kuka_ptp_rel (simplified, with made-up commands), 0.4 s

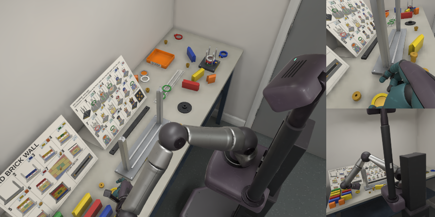R joints -48 62 22 77 109 -87 22, 475 370 69, 71 1 -71, 3 -100 1, 33, tips 15 14 125, 15 80 125, 6 44 74, -10 40 66, -21 39 59. Torso joints 688. Base. Camera 12 743 1258, 33 -56 -76, -86 -51 0

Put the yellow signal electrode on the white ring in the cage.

PTP_REL {A1 0.05, A2 -0.04, A3 0.01, A4 0.06, A5 -0.02, A6 0.02, A7 0.00}
GRIP(32.8)
